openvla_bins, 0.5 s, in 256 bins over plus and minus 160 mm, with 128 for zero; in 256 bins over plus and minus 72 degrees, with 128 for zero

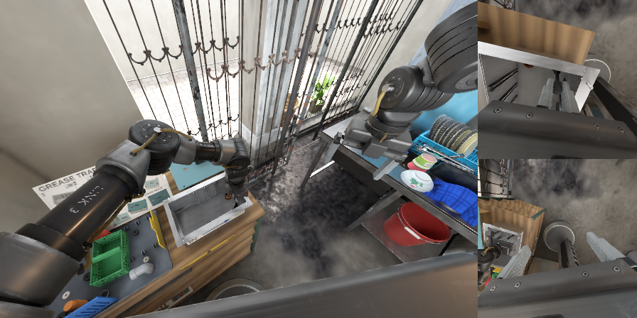R 301 19 439, 0 67 74, 89 34 -30, 110. L -11 171 735, 0 67 75, 51 64 -57, 16. Base. Camera 800, 0 -67 -74

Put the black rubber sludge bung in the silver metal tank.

128 128 128 128 128 128 255 128 128 129 128 128 128 26 128 128 128
